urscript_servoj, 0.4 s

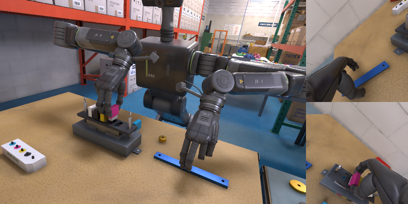R joints 113 17 -90 110 66 -92 93, 484 15 920, 0 -1 -100, 100 -1 0, 34, tips 15 22 124, 24 71 125, 6 71 125, -10 42 57, -22 42 51. L joints 107 73 -98 128 58 -66 61, 476 280 845, 2 0 -100, -100 2 -2, 62, tips 15 -8 124, 24 -85 125, 6 -85 125, -10 -40 66, -21 -39 59. Torso joints 174. Base. Camera 884 333 1161, -84 -38 -38, -44 89 9
servoj([1.9755, 0.3034, -1.5741, 1.9223, 1.1488, -1.5993, 1.6252]) # right
rq_move(165) # right
set_thumb([0.015, 0.022, 0.124]) # right
set_index([0.024, 0.071, 0.125]) # right
set_middle([0.006, 0.071, 0.125]) # right
set_ring([-0.010, 0.042, 0.057]) # right
set_little([-0.022, 0.042, 0.051]) # right
servoj([1.8627, 1.2736, -1.7167, 2.2260, 1.0062, -1.1512, 1.0631]) # left
rq_move(90) # left
set_thumb([0.015, -0.008, 0.124]) # left
set_index([0.024, -0.085, 0.125]) # left
set_middle([0.006, -0.085, 0.125]) # left
set_ring([-0.010, -0.040, 0.066]) # left
set_little([-0.021, -0.039, 0.059]) # left
set_torso([0.174])
set_base([0.000, 0.000, 0.0000])

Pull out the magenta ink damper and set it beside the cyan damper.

servoj([1.9778, 0.2727, -1.5557, 2.1510, 1.1759, -1.7118, 1.8627]) # right
rq_move(203) # right
set_thumb([0.016, 0.034, 0.122]) # right
set_index([0.023, 0.065, 0.124]) # right
set_middle([0.006, 0.067, 0.124]) # right
set_ring([-0.010, 0.043, 0.056]) # right
set_little([-0.021, 0.042, 0.051]) # right
set_little([-0.022, -0.039, 0.059]) # left
